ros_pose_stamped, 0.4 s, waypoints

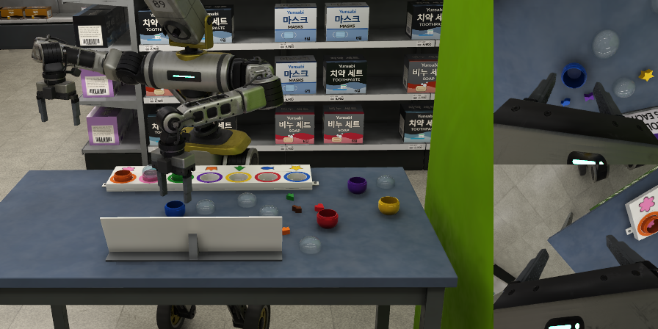R 330 -330 173, 0 0 -100, 4 100 0, 110. L 535 145 67, 0 0 -100, 26 96 0, 72. Base. Camera 1926 821 779, -88 -30 -38, -31 95 -2
right_pose: {position: {x: 0.3304, y: -0.3299, z: 0.1728}, orientation: {x: 0.022, y: 1.000, z: -0.001, w: 0.002}}
right_gripper: {position: 0.1100}
left_pose: {position: {x: 0.5353, y: 0.1452, z: 0.0666}, orientation: {x: -0.134, y: -0.991, z: 0.002, w: 0.001}}
left_gripper: {position: 0.0719}
base: {forward: 0.0000, left: 0.0000, turn_left: 0.000}

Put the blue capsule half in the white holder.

right_pose: {position: {x: 0.3304, y: -0.3299, z: 0.1728}, orientation: {x: 0.021, y: 1.000, z: -0.001, w: 0.003}}
left_pose: {position: {x: 0.5355, y: 0.1445, z: 0.0345}, orientation: {x: -0.134, y: -0.991, z: 0.001, w: 0.001}}
base: {forward: 0.0000, left: 0.0000, turn_left: -0.001}
